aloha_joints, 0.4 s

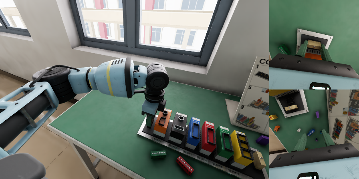R joints 128 46 -83 73 -89 102 -63, 610 -357 139, -1 0 -100, 100 0 -1, 53. L joints 118 27 -85 95 86 -93 -24, 535 106 46, 1 -1 -100, 100 -2 1, 43. Torso joints 324. Base. Camera 219 37 439, 73 34 -60, 42 -91 0
[2.063, 0.477, -1.479, 1.652, 1.506, -1.624, -0.417, 0.39, 2.235, 0.796, -1.448, 1.266, -1.558, 1.778, -1.095, 0.48, 0.324, 0.000, 0.000, 0.000]

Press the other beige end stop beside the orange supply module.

[2.046, 0.476, -1.486, 1.645, 1.491, -1.610, -0.423, 0.30, 2.235, 0.793, -1.449, 1.260, -1.558, 1.777, -1.098, 0.48, 0.324, 0.000, 0.000, 0.000]
